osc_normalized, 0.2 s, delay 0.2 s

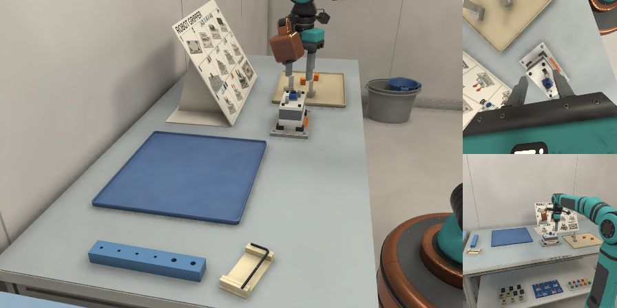R 583 130 131, 0 0 -100, -98 20 0, 51. Camera 254 1189 495, 39 -78 -48, -90 -44 -2

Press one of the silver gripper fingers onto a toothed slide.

[0.014, -0.241, -0.003, -0.005, -0.004, -0.556, 0.08]
